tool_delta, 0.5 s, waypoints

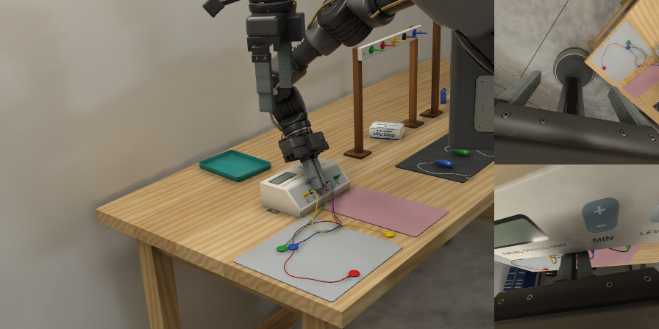R 118 665 1472, 29 81 -50, 75 13 65, 5. L 22 287 983, 0 100 0, 28 0 96, 110. Camera 713, -3 38 93, 100 8 0

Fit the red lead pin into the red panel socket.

R500500499501501499515 L500500500500500500500
